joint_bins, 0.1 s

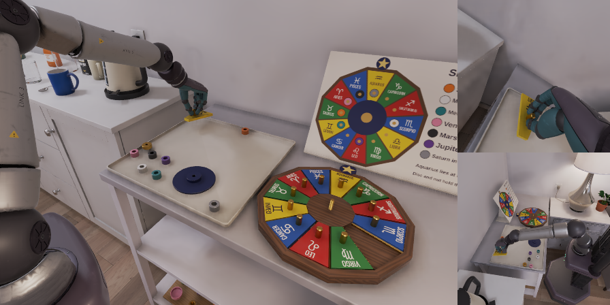R joints -55 42 -39 78 16 32 17, 627 294 75, 1 0 -100, 100 7 1, 4, tips 15 37 124, 23 58 126, 6 54 125, -10 41 61, -21 40 55. Torso joints 470. Base. Camera 133 -420 462, 56 62 -55, 73 -69 -3

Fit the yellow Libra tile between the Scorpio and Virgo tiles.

123 125 116 137 125 128 140 0 128 128 128 128 128 128 128 128 128 128 128 128 128 128 128 128 128 128 128
